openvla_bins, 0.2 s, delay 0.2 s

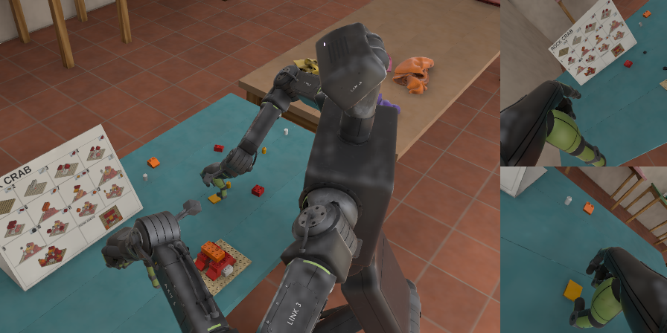R -119 83 1627, -4 76 65, -65 -52 56, 26, tips 16 18 107, 16 76 107, 6 44 74, -10 40 66, -22 39 60. L -232 206 1019, -3 76 65, 76 44 -48, 72, tips 15 12 123, 15 -105 124, 6 -44 74, -10 -40 66, -22 -40 59. Base. Camera 1164, 4 -76 -65

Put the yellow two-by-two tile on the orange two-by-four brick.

129 137 136 128 127 127 70 128 128 128 128 128 128 128 128 128 128 128 128 128 128 128 128 128 128 128 128 128 189 128 128 128 128 128 128 128 128 128 128 128 128 128 128 128 128 128 128
